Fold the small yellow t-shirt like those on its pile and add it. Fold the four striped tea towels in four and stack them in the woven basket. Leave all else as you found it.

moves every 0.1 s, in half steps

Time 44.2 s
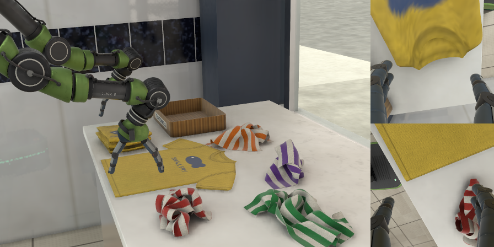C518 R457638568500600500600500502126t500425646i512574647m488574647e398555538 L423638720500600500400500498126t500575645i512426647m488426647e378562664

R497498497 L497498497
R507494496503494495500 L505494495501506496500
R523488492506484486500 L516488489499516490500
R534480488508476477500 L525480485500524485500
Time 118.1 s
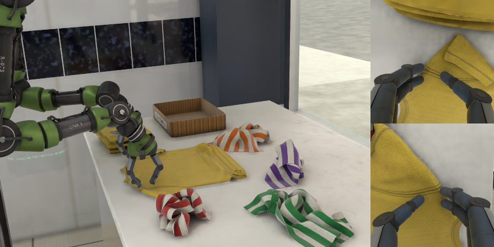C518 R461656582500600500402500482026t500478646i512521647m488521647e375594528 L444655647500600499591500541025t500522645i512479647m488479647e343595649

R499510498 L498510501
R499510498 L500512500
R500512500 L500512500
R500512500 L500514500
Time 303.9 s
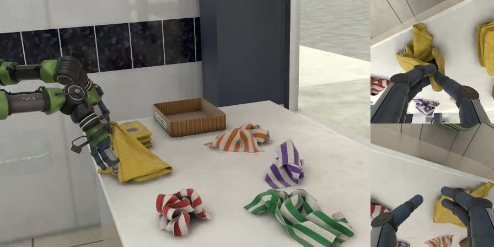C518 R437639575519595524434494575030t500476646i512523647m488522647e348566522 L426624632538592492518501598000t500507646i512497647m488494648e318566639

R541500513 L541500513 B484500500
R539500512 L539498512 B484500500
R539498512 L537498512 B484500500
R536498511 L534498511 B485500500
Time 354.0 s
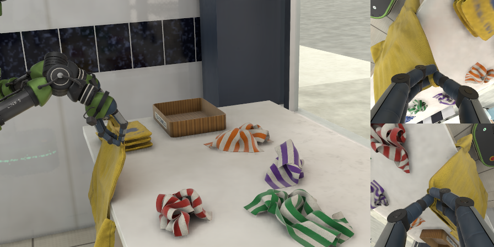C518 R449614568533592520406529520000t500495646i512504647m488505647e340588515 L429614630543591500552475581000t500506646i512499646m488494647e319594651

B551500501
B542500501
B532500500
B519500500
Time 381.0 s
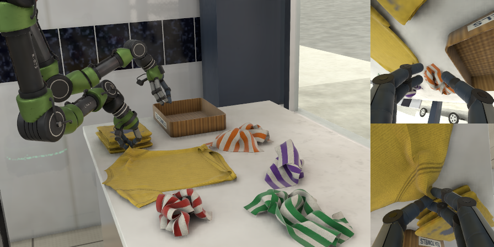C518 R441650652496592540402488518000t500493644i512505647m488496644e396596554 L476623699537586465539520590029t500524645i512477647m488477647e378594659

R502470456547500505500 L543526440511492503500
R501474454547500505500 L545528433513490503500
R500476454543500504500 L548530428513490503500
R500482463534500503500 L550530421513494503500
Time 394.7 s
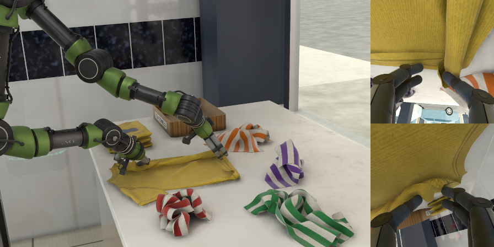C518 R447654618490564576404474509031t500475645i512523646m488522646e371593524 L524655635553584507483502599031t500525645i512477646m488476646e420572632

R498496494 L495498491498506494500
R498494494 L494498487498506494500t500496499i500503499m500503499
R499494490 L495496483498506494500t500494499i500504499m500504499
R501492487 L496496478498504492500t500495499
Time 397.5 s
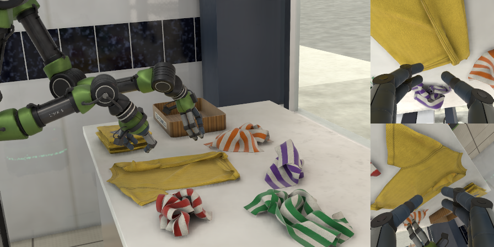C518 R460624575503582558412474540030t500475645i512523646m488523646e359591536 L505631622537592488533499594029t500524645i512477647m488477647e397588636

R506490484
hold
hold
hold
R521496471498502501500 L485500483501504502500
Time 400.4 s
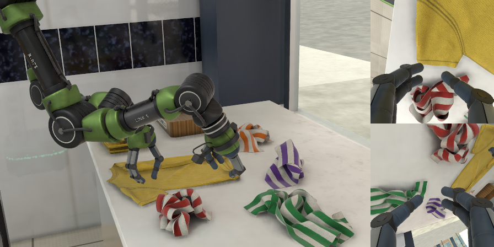C518 R519618513508582556432463563030t500475645i512523646m488523646e426589526 L465644565508598480580506560030t500524645i512477647m488477647e382591625

R499498502
L498502501501502502500
L499520496507504504500
L498542492512506507500
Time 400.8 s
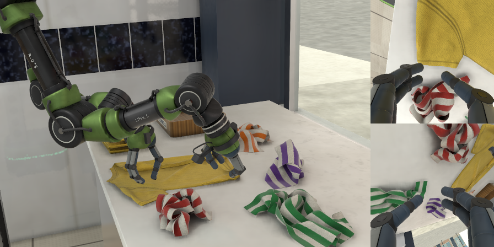C518 R519618513508582556432463563030t500475645i512523646m488523646e426589526 L465645565507598481580506559030t500524645i512477647m488477647e383591624

L499558488517508510500
L498562486519508509500
L497548490515506508500
hold
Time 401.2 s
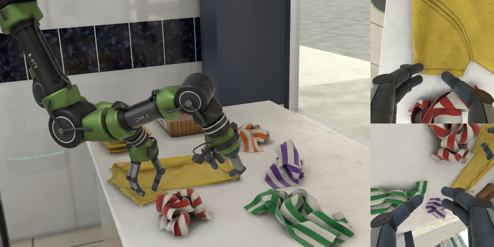C518 R519618513508582556432463563030t500475645i512523646m488523646e426589526 L465654563502599490582504557030t500524645i512477647m488477647e387588619

hold
hold
hold
hold
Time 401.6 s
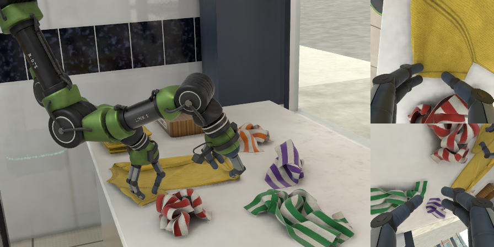C518 R519618513508582556432463563030t500475645i512523646m488523646e426589526 L464656563501600491583505556030t500524645i512477647m488477647e388587618

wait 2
L499500502
L499504502
L499508502
L498512501
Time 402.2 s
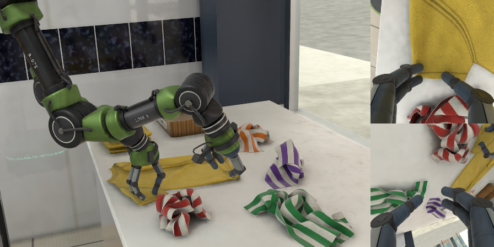C518 R519618513508582556432463563030t500475645i512523646m488523646e426589526 L465656563501600491583505556030t500524645i512477647m488477647e388587618

L498512501
L498512501
L498512501499500498500
L498512501
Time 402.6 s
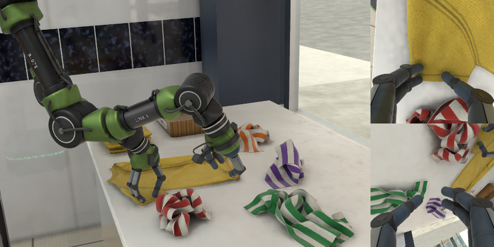C518 R519618513508582556432463563030t500475645i512523646m488523646e426589526 L465659563501600491583504556029t500524645i512477647m488477647e388587617

L498512501
L498498501
L496498501
Lt500501501
Lt500501501
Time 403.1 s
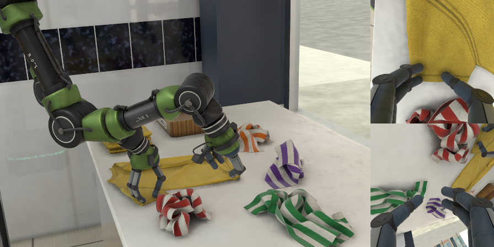C518 R519618513508582556432463563030t500475645i512523646m488523646e426589526 L465659563501600491583504556029t500523645i512477647m488477647e388587617

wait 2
Lt500501500
hold
L499502502t500501500
hold
L499502502
L496504501
Lt500502501
L496502501
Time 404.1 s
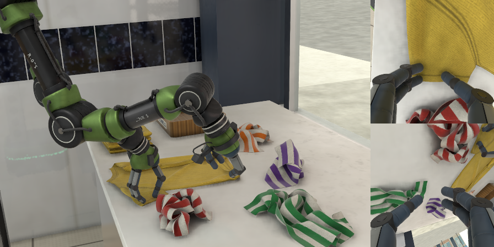C518 R519618513508582556432463563030t500475645i512523646m488523646e426589526 L465659563502600491583504556029t500524645i512477647m488477647e388587617

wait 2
Lt500495500i500505500m500505500
hold
Lt500495500i500505500m500505500
Lt500495500i500505500m500505500
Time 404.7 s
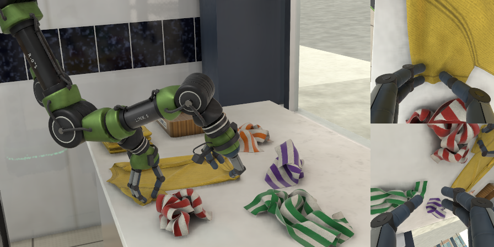C518 R519618513508582556432463563030t500475645i512523646m488523646e426589526 L465659563502600491583504556021t500519645i512481647m488481647e388587617

Lt500495500i500505500m500505500
Lt500495500i500505500m500505500
L499504502t500495500i500505500m500505500
Lt500496500i500505500m500505500
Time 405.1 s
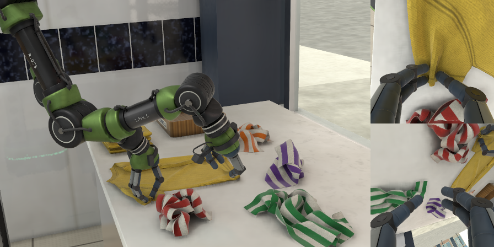C518 R519618513508582556432463563030t500475645i512523646m488523646e426589526 L465659563501600491583504556010t500514645i512487646m488487647e388587617

L499502502t500496500i500505500m500505500
L496502501t500496500i500504500m500505500
Lt500496501i500504501m500506500
Lt500496501i500504501m500506500
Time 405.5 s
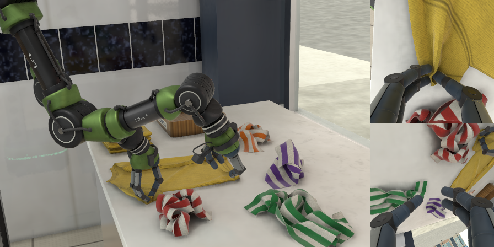C518 R519618513508582556432463563030t500475645i512523646m488523646e426589526 L465659563501600491583504556000t500509645i512492646m488491647e388587617

Lt500495500i500504500m500506499
Lt500499500i500506500m500508499
Lt500499499i500507499
Lt500495498i500503499m500505498
L499504502t500484493i500510495m500511494
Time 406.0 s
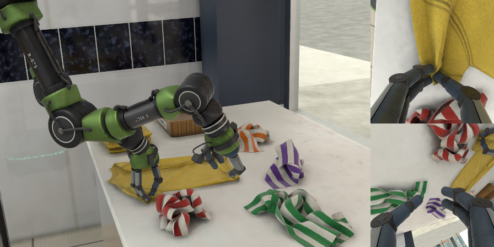C518 R519618513508582556432463563030t500475645i512523646m488523646e426589526 L465659563501600491583504556000t500510647i512495647m488494648e388587617

Lt500476487i500516491m500517490
L499502502t500472484i500520489m500521488
Li500519490
Lt500474485
L496502501
hold
L496504501
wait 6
L497502503
hold
hold
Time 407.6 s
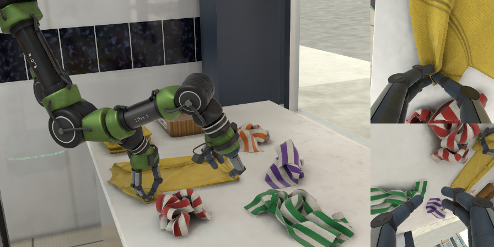C518 R519618513508582556432463563030t500475645i512523646m488523646e426589526 L465659563501600491583504556000t500508646i512495646m488495647e388587617

hold
R501498516498498499500 L496490509487500497500
R504498530 L495476518472500497500
R508500543495496497500 L493462527461500494500
R510500549495496495500 L492454531455500494500
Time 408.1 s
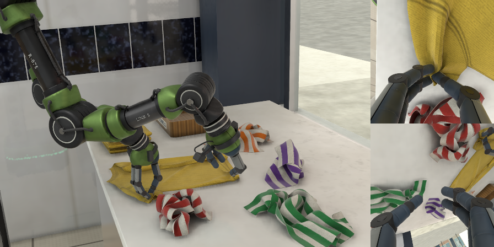C518 R520618516508583555431464563030t500475645i512523646m488523646e426589528 L464656564502598481583509556000t500508646i512495647m488495647e384590623

R511504561492494494500 L491456534457500494500
R514510571491494490500 L491460534459498495500
R516516587488492489500 L491464536463500494500
R518522595488490487500 L492468540465500495500
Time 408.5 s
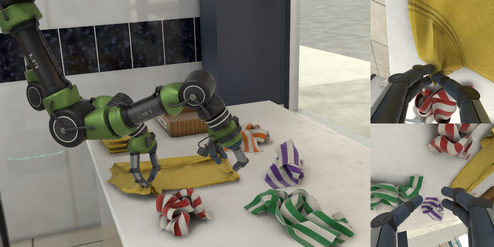C518 R522619526509585552428470562030t500475645i512523646m488523646e425590532 L463650569505591460583519553000t500508646i512495647m488495647e376594634

R521522602485488485500 L491472542465500495500
R521524604485488485500 L491474542467500495500
R519524605485490485500 L491476542467500495500
R517526605485492485500 L492476540469500494500
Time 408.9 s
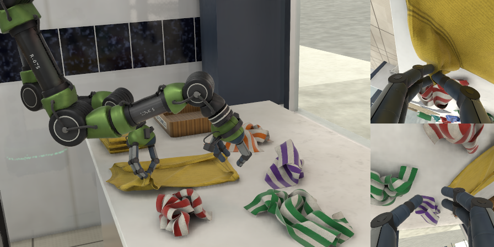C518 R526623542513588545422480560030t500475645i512523646m488523646e422592538 L463646575507583444583526549000t500507646i512495647m488495647e369596641

R511530605485496485500 L491482536474500497500
R505534605485500485500 L493484533481500497500
R498536602486502487500 L494488531487500497500
R496538603484504488500 L494490531489500499500
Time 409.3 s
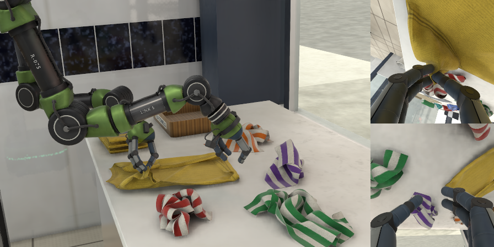C518 R528629558518591538420491560030t500475645i512523646m488523646e419593543 L462643580508575435584530545000t500507646i512495647m488495647e363597645

R494538604484506488500 L494490529489500499500
R496540603484506488500 L494490529489500499500
R496538603484506488500 L494490529489500499500
R496540603484506488500 L494490529489498497500
